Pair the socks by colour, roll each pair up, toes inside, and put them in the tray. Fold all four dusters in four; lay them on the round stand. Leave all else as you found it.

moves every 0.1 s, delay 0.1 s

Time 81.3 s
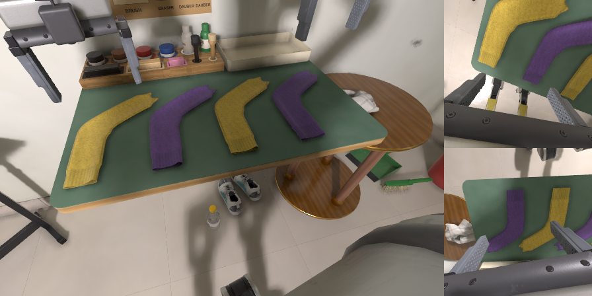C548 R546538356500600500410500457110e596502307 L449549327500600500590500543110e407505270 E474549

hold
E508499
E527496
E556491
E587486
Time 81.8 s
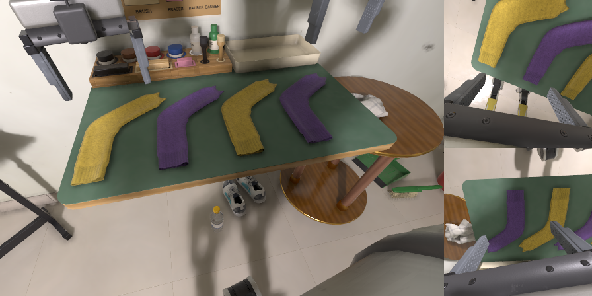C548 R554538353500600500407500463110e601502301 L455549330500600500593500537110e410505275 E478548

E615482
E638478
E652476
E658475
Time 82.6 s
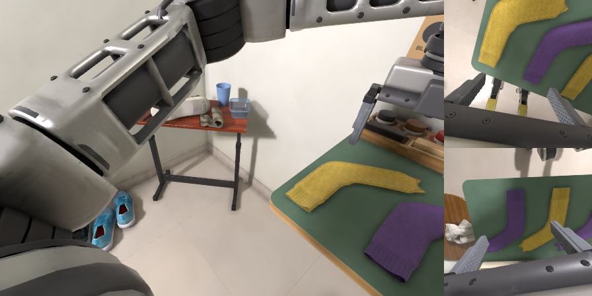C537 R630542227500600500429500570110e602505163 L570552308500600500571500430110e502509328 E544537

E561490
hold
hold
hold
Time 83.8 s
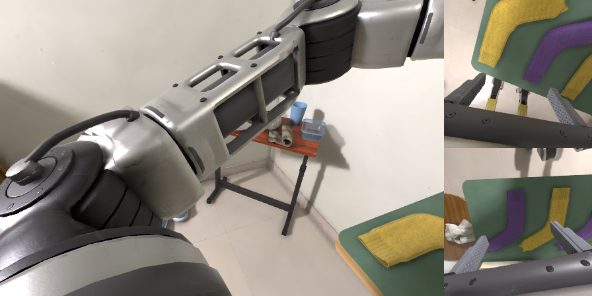C535 R625543194500600500448500586110e582506139 L587553288500600500552500414110e526510324 E559535

E405500
E381500
E361500
E345500
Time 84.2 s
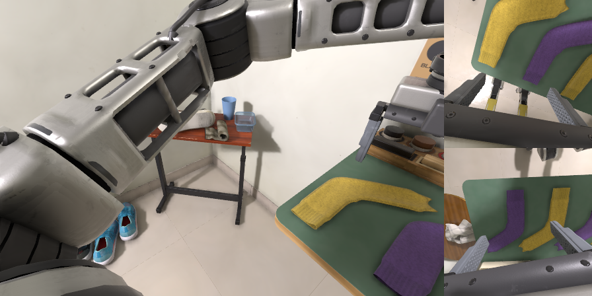C535 R630543242500600500421500562110e609506175 L561553316500600500579500438110e490510328 E538535

E333500
E325500
E322500
E325500
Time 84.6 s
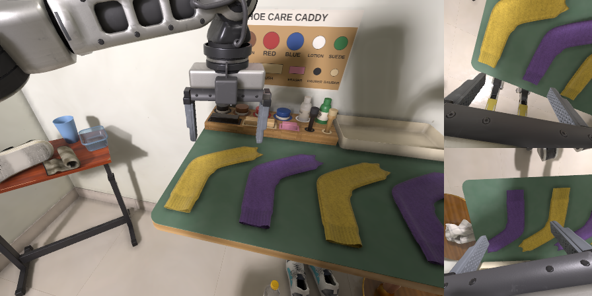C535 R591543324500600500400500496110e618506260 L490553336500600500600500504110e429510300 E497535

E333500
E345500
E362500
E382500
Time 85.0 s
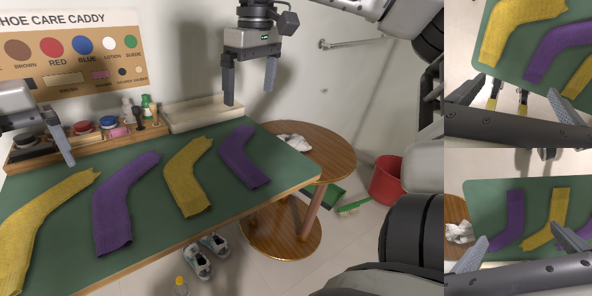C535 R503543362500600500429500430110e566506333 L421553303500600500571500570110e400510235 E455535

E406500
E432500
E460500
hold
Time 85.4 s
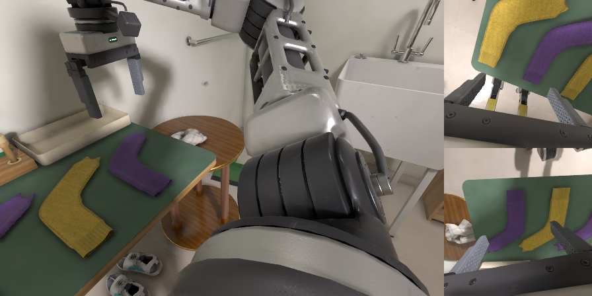C535 R444543351500600500467500406110e514506353 L396553262500600500533500594110e407510192 E429535

hold
hold
hold
hold
hold
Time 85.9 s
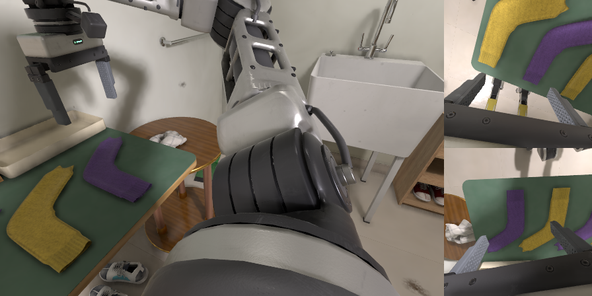C535 R436543347500600500473500404110e506506353 L394553255500600500527500596110e410510186 E425535

E501500
E514503
E540509
E574516
E606523
E629528
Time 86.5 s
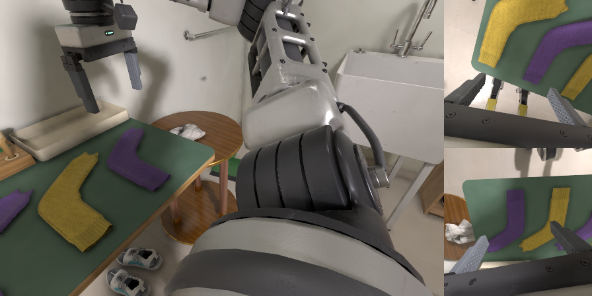C536 R453542355500600500460500408110e523506351 L399553270500600500540500592110e405509199 E433537

E639530
E637530
E621526
E593520
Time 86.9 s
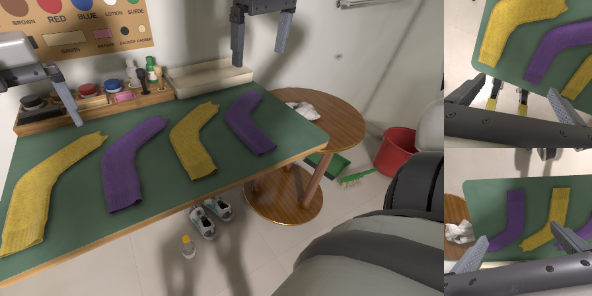C543 R527540361500600500417500444110e584503320 L436550318500600500583500556110e403507255 E466544

E558513
hold
hold
hold
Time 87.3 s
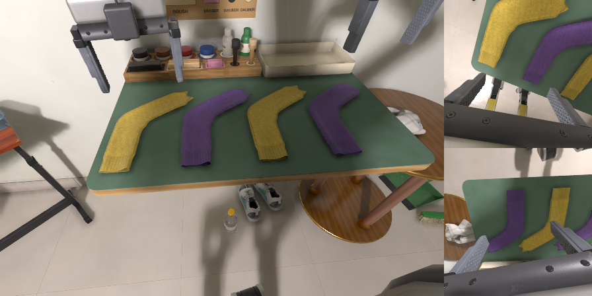C548 R567539345500600500404500474110e608502289 L466549334500600500596500526110e415505285 E484548

hold
hold
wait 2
B500500496
B500500489
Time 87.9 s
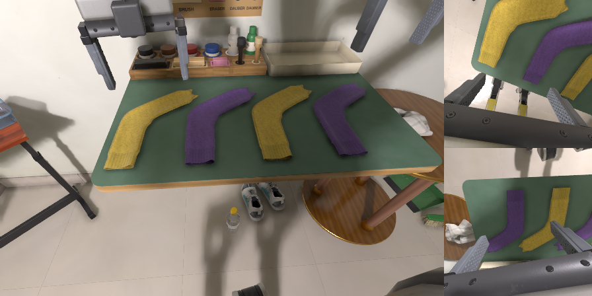C548 R568538345500600500403500475110e609502288 L468549335500600500597500525110e416505286 E485548

B500500480
B500500471
R501500500 L501500500 B500500463
B500500456
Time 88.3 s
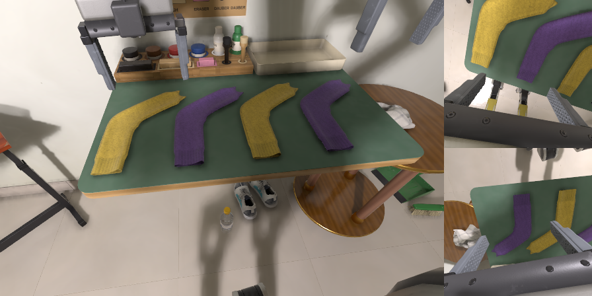C548 R568538345500600500403500475110e608502289 L468549335500600500597500525110e415505285 E485548

R501500499 B500500449
B500500442
B500500436
L501500500 B500500431
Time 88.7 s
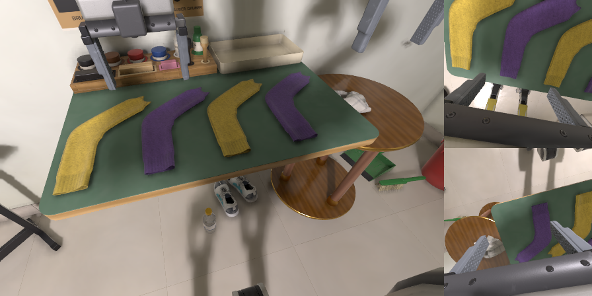C548 R569538344500600500403500475110e609502287 L468549335500600500597500525110e416505286 E485548

B500500427
R501500500 B500500423
B500500420
B500500419
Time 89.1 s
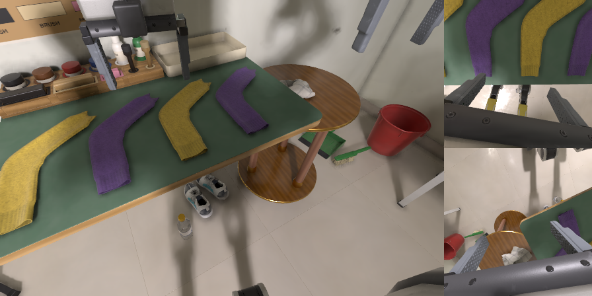C548 R569538344500600500403500475110e609502287 L468549335500600500597500525110e416505286 E485548

B500500418
B500500418
B500500420
B500500422
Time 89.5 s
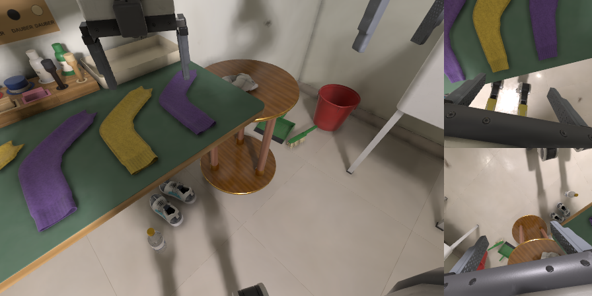C548 R569538344500600500403500475110e607502290 L468549335500600500597500525110e414505283 E485548

B500500425
B500500428
B500500433
B500500438
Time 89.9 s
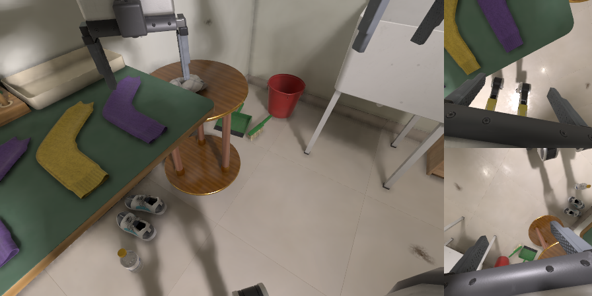C548 R569538344500600500403500475110e607502290 L468549335500600500597500525110e414505284 E485548

R499500500 B500500445
B500500452
L499500500 B500500459
B500500466
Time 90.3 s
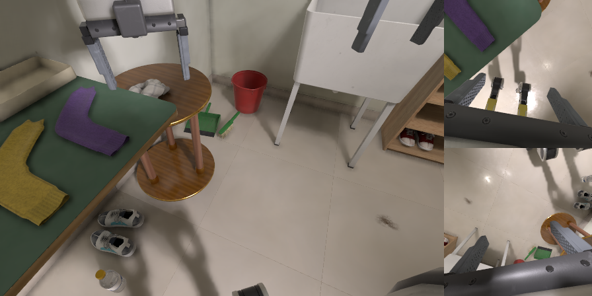C548 R569539344500600500403500475110e608502289 L468549335500600500597500525110e415505285 E485548

B500500475
R499500500 B500500484
R498500501 L499500500 B500500492
B505500498
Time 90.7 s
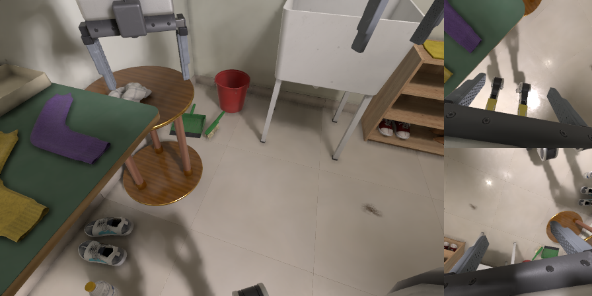C548 R568539344500600500403500475110e609502288 L468549335500600500597500525110e416505286 E485548

B516500500
B529500500
B542500500
B552500500
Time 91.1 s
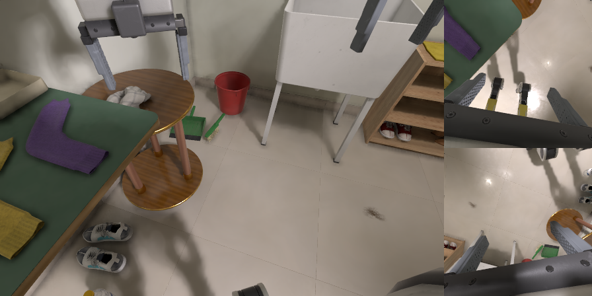C548 R568538345500600500403500475110e609502285 L468549335500600500597500525110e416505284 E485548

B559500500
B561500500
B560500500
B555500500
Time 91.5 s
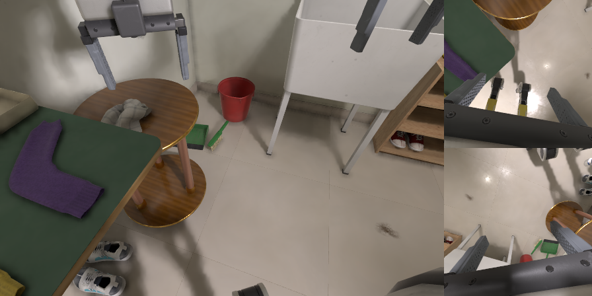C548 R568539345500600500403500475110e609502284 L468549335500600500597500525110e416505283 E485548

B548500500
B537500500
B524500500
B510500500
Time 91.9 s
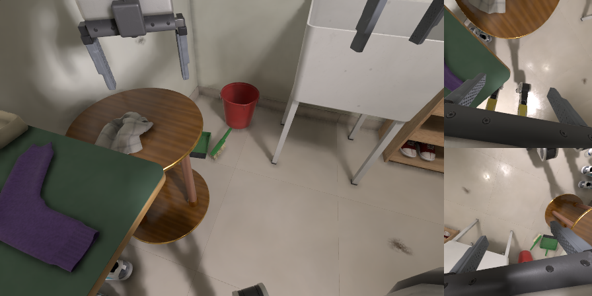C548 R568539345500600500403500475110e609502286 L468549334500600500597500525110e416505284 E485548

B501500503
B498500508
B499500515
B500500522
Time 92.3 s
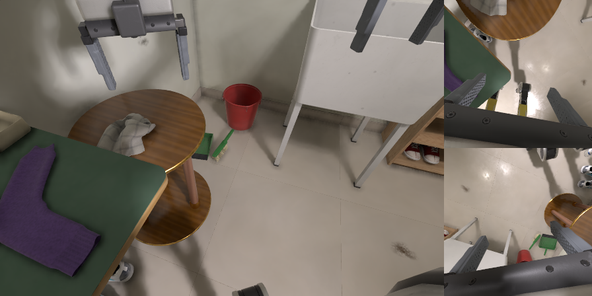C548 R568538345500600500403500475110e609502287 L468549335500600500597500525110e416505287 E485548

L499500500 B501500529
B501500535
L499500500 B500500541
R499500500 B500500547
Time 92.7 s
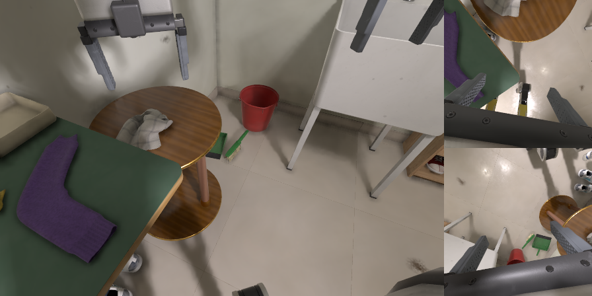C548 R568539345500600500403500475110e608502287 L468549334500600500597500525110e415505286 E485548

B500500552
R499500501 B500500557
B500500562
L499500500 B500500566
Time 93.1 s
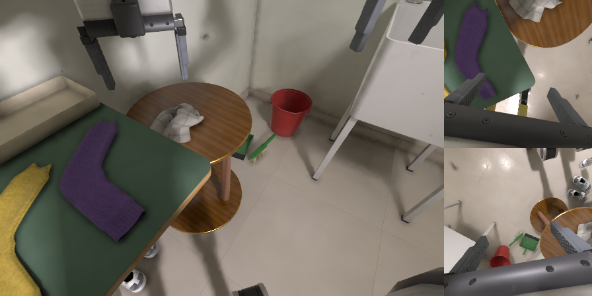C548 R568539345500600500403500475110e608502288 L467549334500600500597500525110e415505286 E485548

B500500570
B500500574
B500500577
B500500579
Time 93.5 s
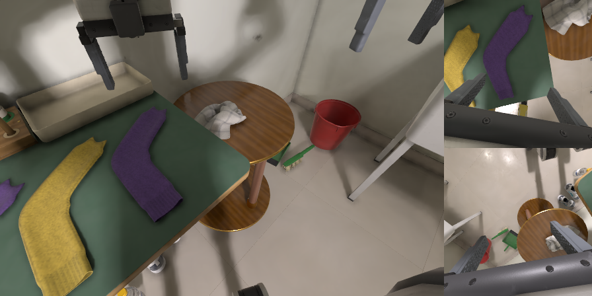C548 R568539345500600500403500475110e610502285 L467549335500600500597500525110e417505288 E485548

B500500581
R499500500 B500500583
B500500584
B500500585
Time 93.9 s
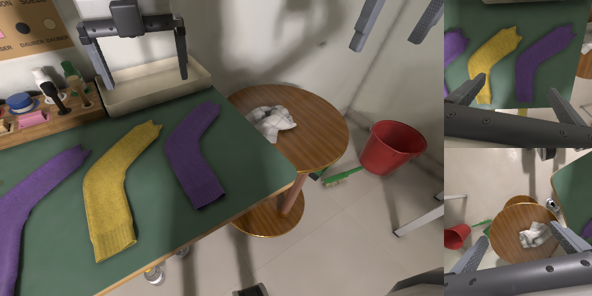C548 R568539345500600500403500475110e610502284 L467549335500600500597500525110e417505288 E485548

L500500499 B500500584
B500500584
B500500583
B500500581
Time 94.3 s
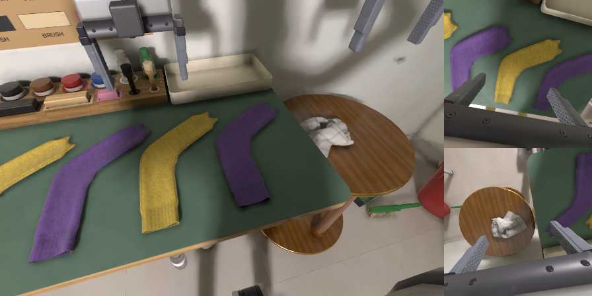C548 R568539345500600500403500475110e610502284 L467549334500600500597500525110e417505288 E485548

B500500578
B500500576
B500500573
B500500570
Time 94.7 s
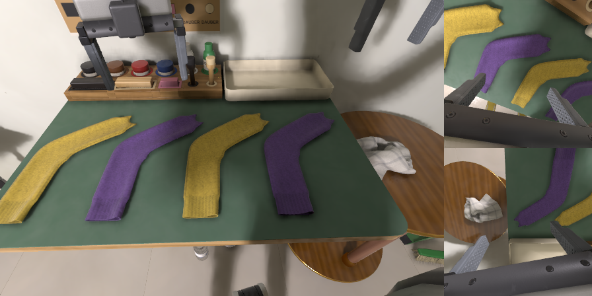C548 R568539345500600500403500475110e608502288 L467549334500600500597500525110e415505286 E485548

R501500500 B500500565
B500500561
B500500556
B500500551
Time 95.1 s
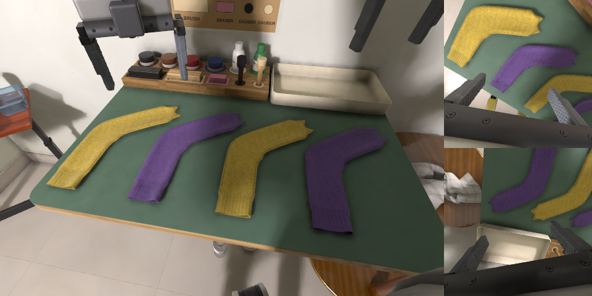C548 R568539345500600500403500475110e610502285 L467549334500600500597500525110e416505288 E485548

B500500545
L501500501 B500500539
R501500499 B500500533
B500500527
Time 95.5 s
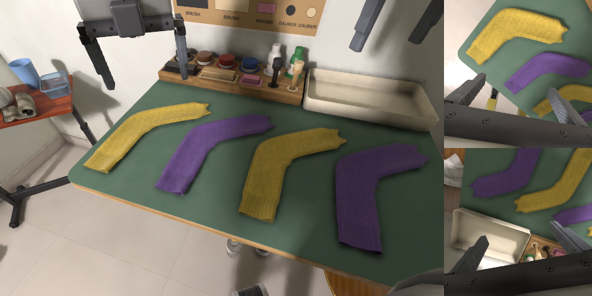C548 R568539345500600500403500475110e608502288 L467549335500600500597500525110e415505286 E485548

B500500521
B500500514
R501500500 L501500500 B500500508
hold
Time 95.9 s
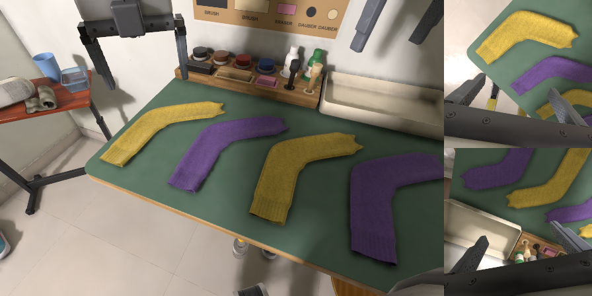C548 R568539345500600500403500475110e609502287 L467549335500600500597500525110e416505286 E485548

hold
hold
hold
R493500502500503500460 L497500500500501500460
R485500505500506500460 L494500499500502500460
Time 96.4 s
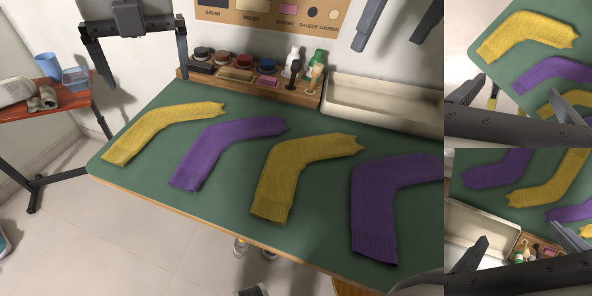C548 R568539345500600500403500475110e609502287 L468549335500600500597500525110e416505286 E485548

R475501508500509500460 L490501499500504500460
R469501510500512500476 L489501499500505500472
R465502511500514500500 L487501499500505500500
R463502511500515500500 L486502499500506500500
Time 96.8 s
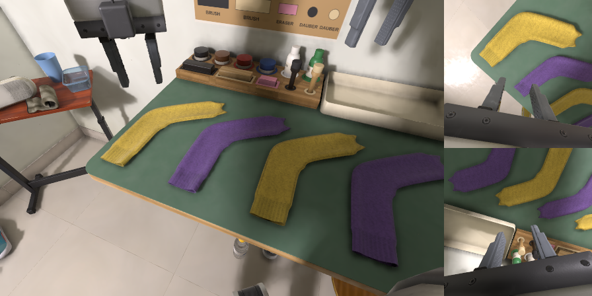C548 R559539348500600500401500488046e603498292 L464549334500600500598500520042e413506285 E485548

R463503511500515500500e472486516 L486502499500506500500
R463504512500516500500e472487514 L487502499500506500500
R465505511500516500500e472491515 L487503499500506500500
R466506511501515501500e473494514 L487504499500506500500
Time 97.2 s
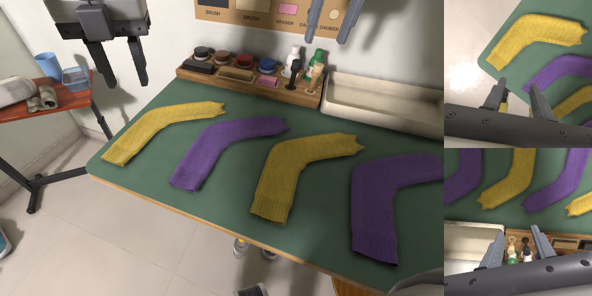C548 R543540353501600500401501511046e591492300 L458550334500600500599500511042e408507283 E485548

R468507510501515501500e474495513 L488504499500506500500
R469507510500516500500 L489504499500506500500
R470508509500516500500 L490505499500506500500
R471509509500516500500 L490507499500506500500
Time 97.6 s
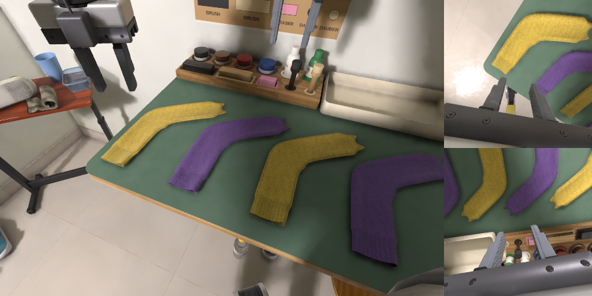C548 R528543358500600500406500534046e578490306 L453552334500600500600500502042e404509281 E485548

R473510509501516500500 L490507499500506500500
R473511508500515500500 L491507500500506500500
R474511507500515501500 L492507500500507500500
R476511507501516501500 L492507499500507500500
